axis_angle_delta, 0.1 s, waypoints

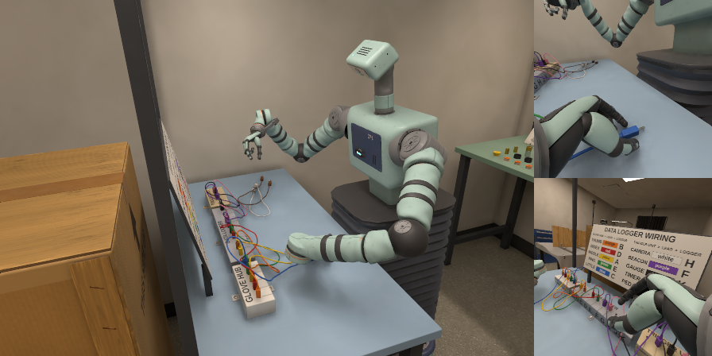R 440 -240 1059, 0 64 -77, 95 25 21, 14, tips 12 21 105, 13 58 106, 5 37 62. L 332 159 834, -66 0 -75, 0 100 0, 14, tips 13 -21 105, 13 -58 105, 5 -36 62. Base. Camera 767 1021 1535, -26 -88 -40, -95 30 -5

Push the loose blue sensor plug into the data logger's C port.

right position: 0.0 -0.1 0.0; rotation: -0.87 0.13 0.47 0.4; gripper: 1.4; thumb: 0.0 0.0 0.0; index: 0.0 0.0 0.0; middle: 0.0 0.0 0.0
left position: 0.0 0.1 -0.3; rotation: 0.38 -0.88 0.29 0.1; gripper: 1.4; thumb: 0.0 0.0 0.0; index: 0.0 0.0 0.0; middle: 0.0 0.0 0.0
base: 0.0 0.0 0.0
